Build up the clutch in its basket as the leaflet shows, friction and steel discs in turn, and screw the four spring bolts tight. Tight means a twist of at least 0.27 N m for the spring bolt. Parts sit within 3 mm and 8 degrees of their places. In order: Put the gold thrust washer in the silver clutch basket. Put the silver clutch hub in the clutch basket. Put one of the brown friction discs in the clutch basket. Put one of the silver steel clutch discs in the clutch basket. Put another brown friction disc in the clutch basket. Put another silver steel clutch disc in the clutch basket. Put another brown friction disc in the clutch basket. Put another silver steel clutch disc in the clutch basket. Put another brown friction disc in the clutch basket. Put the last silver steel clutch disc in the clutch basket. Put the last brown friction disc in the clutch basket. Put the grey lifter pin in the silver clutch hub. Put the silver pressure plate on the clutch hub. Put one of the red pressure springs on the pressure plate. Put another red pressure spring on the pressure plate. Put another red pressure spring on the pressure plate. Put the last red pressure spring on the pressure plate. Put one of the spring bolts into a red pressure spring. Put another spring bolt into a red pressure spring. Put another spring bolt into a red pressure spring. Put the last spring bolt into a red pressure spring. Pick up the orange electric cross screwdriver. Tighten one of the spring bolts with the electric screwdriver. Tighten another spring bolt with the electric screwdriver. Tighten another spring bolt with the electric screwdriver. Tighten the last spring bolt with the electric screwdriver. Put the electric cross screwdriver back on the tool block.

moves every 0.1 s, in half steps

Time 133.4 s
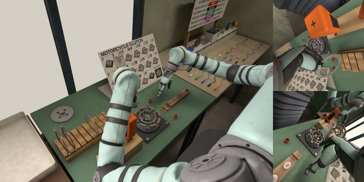C541 R546653424500600500434500425058t513491604i513587605m505536563e627617419 L494635380448571547418444493000t513466604i520456605m507458605e490628300

L565500494511536534500
L565502494511536534500
L565502494511538534500e529524496
L562506494511538532500
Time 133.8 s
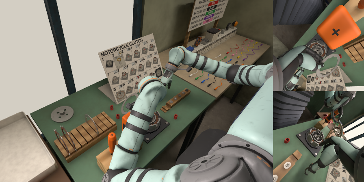C541 R546653424500600500434500425058t513491604i513587605m505536563e627617419 L511635380448549570439421510000t513467604i520456605m507458605e496633299

L557510493512536533500
L550518493511536534500
L542524493511538534500
L535530494512538533500
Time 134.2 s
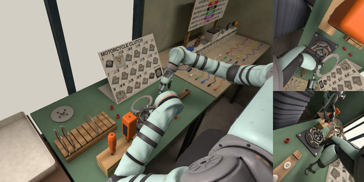C541 R547653424500600500434500425058t513491604i513587605m505536563e627617419 L521639379458532585463409516000t513467604i520456605m507458605e498636295

L530534493512538533500
L525536494512538533500
L521542495510532530500
L514550495507520520500
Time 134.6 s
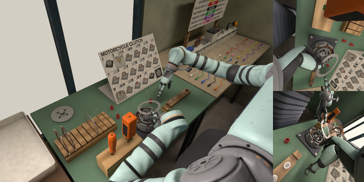C541 R546653424500600500434500425058t513491604i513587605m505536563e627617419 L528649379478515596494401514000t513467604i520456605m507458604e493634289

L508548497504510509500
L502538499
L499524498500502500500
L500510497
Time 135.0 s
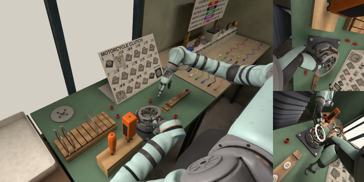C541 R546653424500600500434500425058t513491604i513587605m505536563e627617419 L528657379481513597497401513000t513467604i520456605m507458604e492634287

L500502497
hold
hold
Li499505498m498508496
hold
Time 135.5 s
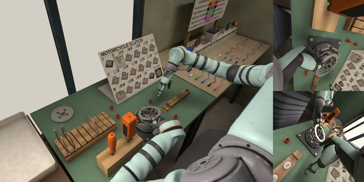C541 R546653424500600500434500425058t513491604i513587605m505536563e627617419 L528657379481514597496401513000t513467604i520456605m507458604e492634287

L500502497498494501500
L502508499496484501500
L503510500496482501500
L502506499497490502500
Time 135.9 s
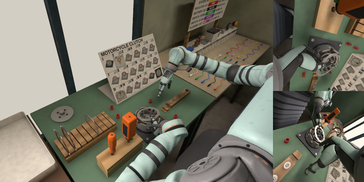C541 R546653424500600500434500425058t513491604i513587605m505536563e627617419 L528659379472516595496401516000t513467604i520456605m507458605e496637288

L500502497
L500504497
L500506497
hold
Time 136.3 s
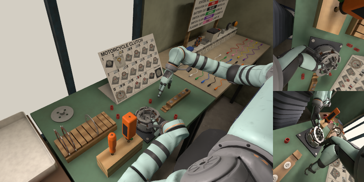C541 R546653424500600500434500425058t513491604i513587605m505536563e627617419 L528661379471517594496401516000t513467604i520456605m507458605e497638288

L500500497
hold
hold
Lt500488496i499504499m498507497
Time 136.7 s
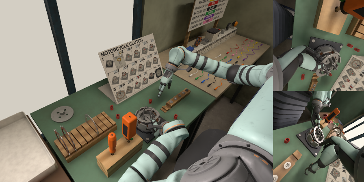C541 R547653424500600500434500425058t513491604i513587605m505536563e627617419 L528661379471517594496401516000t513467604i520456605m507458605e497638288

Lt500496499i500501500m499502499
Lt500501500i500499500m500499500
Lt500501500i500499500m500498500
Lt500501500i500498500m501498500
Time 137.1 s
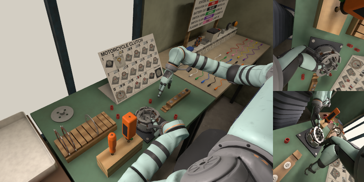C541 R546653424500600500434500425058t513491604i513587605m505536563e627617419 L528661379471517594496401516000t514469605i520455605m507458605e497638288

Lt500502500i500497500m501497500
Lt499505500i500494500m501491500
Lt499509499i501492500m501487500
Lt499507499i500494500m499484501
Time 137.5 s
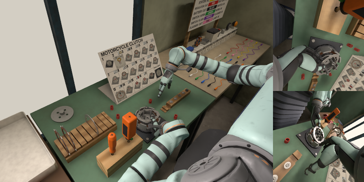C541 R547653424500600500434500425058t513491604i513587605m505536563e627617419 L528661379471516594496401516006t513472605i520451605m507457603e497638288

Lt499502500i500496500m499482503
Lm499481504
Li500498500m498481504
L501502494t500499500i500499500m497480505
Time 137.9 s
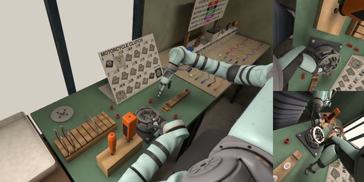C541 R546652424500600500434500425058t513491604i513587605m505536563e627617419 L528660379471516594496401516014t512476604i520446605m505453601e497638288

L510492460m498479505
L519480429m498480505
L517464435m501501501
L510458460m502510500
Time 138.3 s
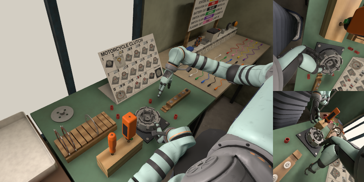C541 R546653424500600500434500425058t513491604i513587605m505536563e627617419 L531656368471517594496401516023t512475604i520446605m503433606e498640280

L504472482m502512499
hold
L500496500
hold
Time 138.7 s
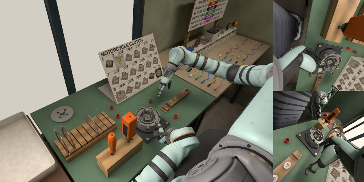C541 R546653424500600500434500425058t513491604i513587605m505536563e627617419 L532653366471517594496401516018t512476604i520446605m505445605e498640279

hold
hold
hold
L503498498
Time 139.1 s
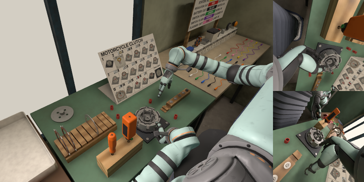C541 R546653424500600500434500425058t513491604i513587605m505536563e627617419 L532653366471516594496401516018t512476604i520446605m505445605e498640279

hold
hold
hold
R485496479498502501500 L484480505500494493500
R465496459496504505500 L466462515498488487500
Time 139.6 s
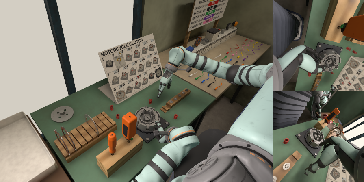C541 R545653422500600499434499425058t513491604i513587605m505536563e626618419 L530652367470517594494402516018t512476604i520446605m505445605e499640279

R446496440495504506500 L451446521496482481500
R435498426493506508500 L439434528495478476500
R432498421492506509500e451538467 L433428530497476475500
R432496421492506509500e447536462 L432426533497476475500
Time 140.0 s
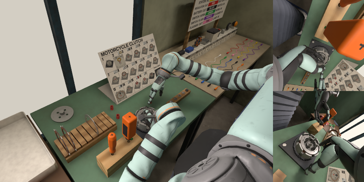C541 R531653407494600494431492428058t513491604i513587605m505536563e617625413 L517639373459527587474405517018t512476604i520446605m505445605e499639287

R431496424492506509500 L434428532495476476500e499480563
R435498426492506509500 L434428532495476476500
R455506446493506508500 L432434536494472472500
R475514469 L428444541495470469500
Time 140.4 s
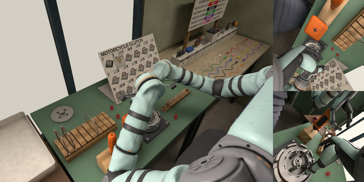C541 R518653392489599489429484432058t513491604i513587605m505536563e607630405 L501624380450540577452413514018t512476604i520446605m505445605e495632301

R490512487 L428470548493468468500e480456550
R499504496 L432496553492466466500e496466548
R503500498 L436520552491464464500e504476542
L440536547489464466500e497474530
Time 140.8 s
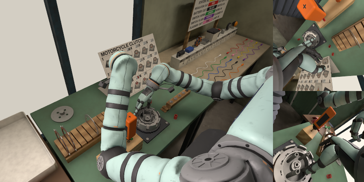C541 R516655391488599488428483432058t513491604i513587605m505536563e606632404 L485624391446559560428431504018t512476604i520446605m505445605e493623311

L443540530491464467500e483470515
L442536508491464467500
L440530482491464467500
L440526462491464467500
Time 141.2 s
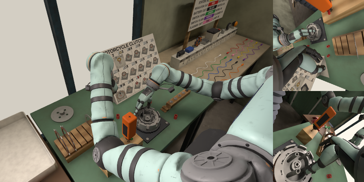C541 R516655391488599488429483432058t513491604i513587605m505536563e607632404 L472633393451578539413452487018t512476604i520446605m505445605e489618313

L440520445491464467500
L441516434489464466500
L440514430489464466500
L442514431488464467500e475494466
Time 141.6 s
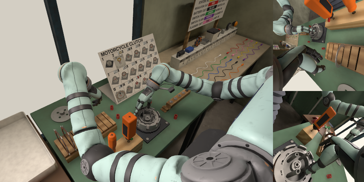C541 R516655391488599488429483432058t513491604i513587605m505536563e607632404 L458637379465591521410474464018t512476604i520446605m505445605e482617305

L442514431488464467500e477490469
L442514431488464467500
L440514430488462467500
R502498499 L444516432489464468500
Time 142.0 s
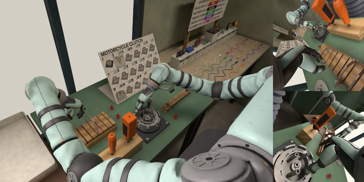C541 R516655391488599488429483432058t513491604i513587605m505536563e607632404 L446642364487599505420493441018t512476604i520446605m505445605e477614297

L459510448492476476500
L476504471495486486500
L490500487496492495500
L498496494
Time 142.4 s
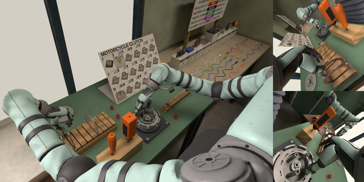C541 R516655391488599488428483432058t513491604i513587605m505536563e607632404 L439644356500600500428500431018t512476604i520446605m505445605e474611295

hold
L503496498500500500500
hold
hold
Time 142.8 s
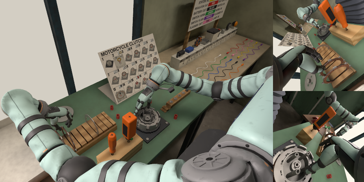C541 R516655391488599488429483432058t513491604i513587605m505536563e607632404 L439644355500600500428500431018t512476604i520446605m505445605e474611294

hold
hold
R503498500 L504496502
R504498502
L506496501
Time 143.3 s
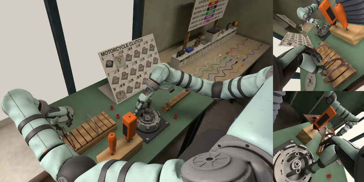C541 R516655391488599488429483432058t513491604i513587605m505536563e607632404 L439644356500600500428500431018t512476604i520446605m505445605e474611295

hold
hold
hold
R503510498 L502496499
R503522498
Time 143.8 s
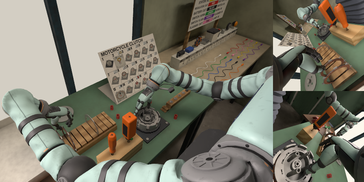C541 R517657391488599488429483432058t513491604i513587605m505536563e607632404 L439644356500600500428500431018t512476604i520446605m505445605e474611295

R504530499
R508532501
R511522504
R512510509
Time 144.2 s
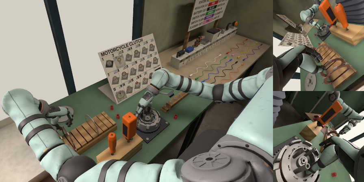C541 R518663391488599488429483432058t513491604i513587605m505536563e609634402 L439644356500600500428500431018t512476604i520446605m505445605e474611295

R511502512
R508498511
R506498511
R506496511
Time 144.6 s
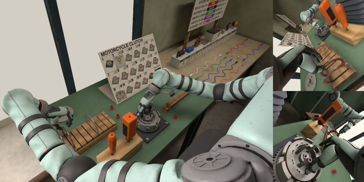C541 R519664394488599488428483432058t513491604i513587605m505536563e610633403 L439644356500600500428500431018t512476604i520446605m505445605e474611295

R506490508
R504482505
R504476502
R503476498 L503496498
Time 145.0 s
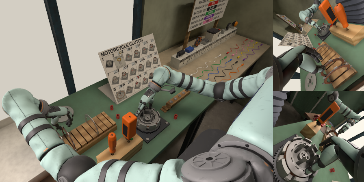C541 R520661395488599488428483432058t513491604i513587605m505536563e610632404 L439644356500600500428500431018t512476604i520446605m505445605e474611295

R500482497
R502490499
R502494499
hold
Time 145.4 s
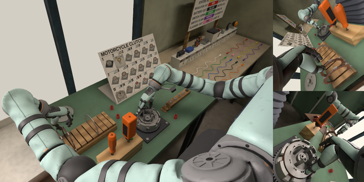C541 R520659395488599488428483432058t513491604i513587605m505536563e610632405 L439644356500600500428500431018t512476604i520446605m505445605e474611294

hold
R505478494
R508460484
R513466460
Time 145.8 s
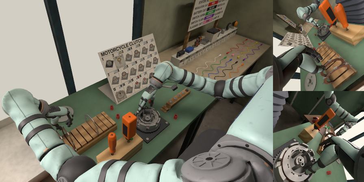C541 R520654393488599489428483432058t513491604i513587605m505536563e610631406 L439644356500600500428500431018t512476604i520446605m505445605e474611294

R519484441
R516502454
R509512478
R502510493
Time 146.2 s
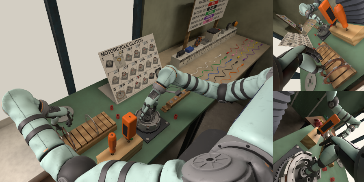C541 R523655384488599489428483432058t513491604i513587605m505536563e613634403 L439644356500600500428500431018t512476604i520446605m505445605e474611294

R502506499
hold
hold
hold
R502510499
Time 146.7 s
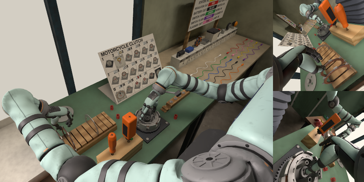C541 R523655384488599488429483432058t513491604i513587605m505536563e613634403 L439644356500600500428500431018t512476604i520446605m505445605e474611295

R503524500
R501530502e503514483
R502532503
R509522506
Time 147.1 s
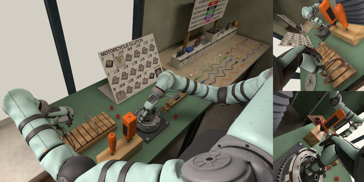C541 R523662385488599488429483432058t513491604i513587605m505536563e614637400 L439644356500600500428500431018t512476604i520446605m505445605e474611295

R513510508
R515502506
R516498505
R516498505498500501500
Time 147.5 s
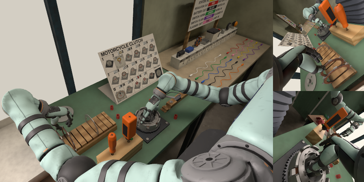C541 R525664386488599488429483432054t511495605i513587605m505536563e616637400 L439644356500600500428500431018t512476604i520446605m505445605e474611294

R514496505
R512488503500500500500t504492498
R511482502t505490498
R506476501t503494499
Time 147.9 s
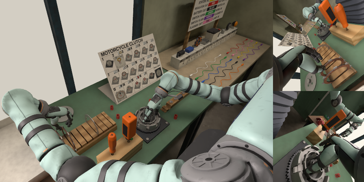C541 R527662387488598488429483432058t513491604i513587605m505536563e618637401 L439644356500600500428500431018t512476604i520446605m505445605e474611294

R502476499t500499500
R502482499t499502501
R500490500
hold
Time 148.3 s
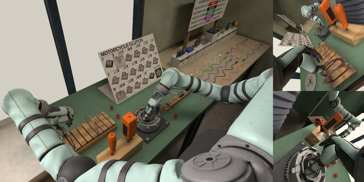C541 R527659387488599488429483432059t513490604i513587605m505536563e618636402 L439644356500600500428500431018t512476604i520446605m505445605e474611295

R502496499
hold
hold
L503508498
L504518499
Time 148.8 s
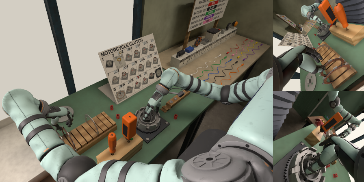C541 R527659387488598488429483432058t513491604i513587605m505536563e618636402 L439645356500600500428500431018t512476604i520446605m505445605e474611295

L503522500
L503522500
L503518498
L503510498501500502500
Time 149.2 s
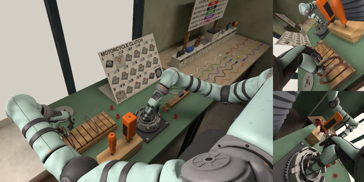C541 R527659387488598488429483432058t513491604i513587605m505536563e618636402 L439650356500600500428500431018t512476604i520446605m505445605e475613295

hold
hold
hold
Lt500496500i500504500m500505500
hold
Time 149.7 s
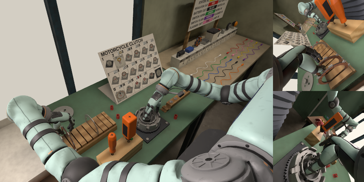C541 R527659387488598488429483432058t513491604i513587605m505536563e618636402 L439651356500600500428500431016t513475604i520446605m505446605e475613295

Lt500496500i500505500m500505500
Lt500496500i500505500m500505500
Lt500496500i500505500m500505500
Lt500496500i500505500m500505500
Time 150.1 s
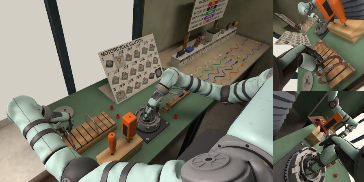C541 R527659387488598488429483432058t513491604i513587605m505536563e618636402 L439651356500600500428500431005t513470604i520452605m505453605e475613295

Lt500495500i500505500m500505500
Lt500495500i500505500m500504500
Lt500496499i499502499m500502499
Lt501490496i498504498m500504497
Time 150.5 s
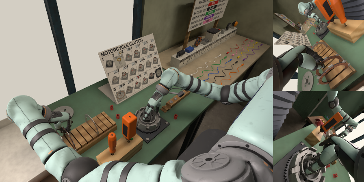C541 R527659387488598488429483432058t513491604i513587605m505536563e618636402 L440651356500600500428500431000t513468605i521456606m505456606e475613295

Lt502484493i498506496m499506495
Lt502484493m499507496
L503490500t502484494i498508497m499508496
L503480500
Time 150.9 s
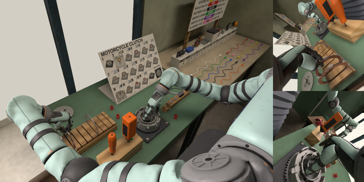C541 R527659387488598488429483432058t513491604i513587605m505536563e618636402 L439650356500600500428500431000t513466604i520455605m504455605e475613295

L503466498
L503454498
L503458498
hold
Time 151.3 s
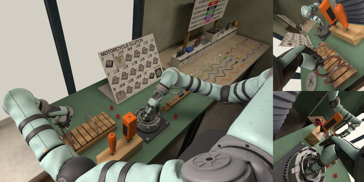C541 R527659387488598488429483432058t513491604i513587605m505536563e618636402 L440643356500600500428500431000t513466604i520456605m504456605e474611294

hold
L503496500
hold
R502490499 L508488501501504504500
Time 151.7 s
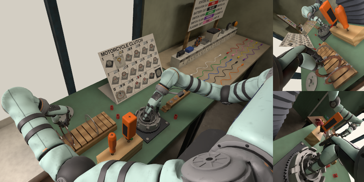C541 R527659387488598488429483432058t513491604i513587605m505536563e618636402 L439642356500600500428500431000t513466604i520456605m504456605e473610294

R502478499 L519474506501510512500
R511472514502500499500 L534460512501518522500e505508504
R527476543505496496500 L550448520501528532500
R538484564506494495500 L558442524503534538500
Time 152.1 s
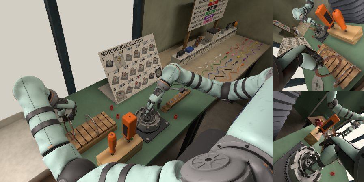C541 R529654392489599490429485431058t513491604i513587605m505536563e619632406 L446634359484599502420488441000t513466604i520456605m504456605e474612293

R542490573507496492500 L561442525504536539500
R543492575507496492500 L562446526503536540500
R543494575507494492500 L563452525501536539500
R543496575508494491500 L569464526502538536500t501485494
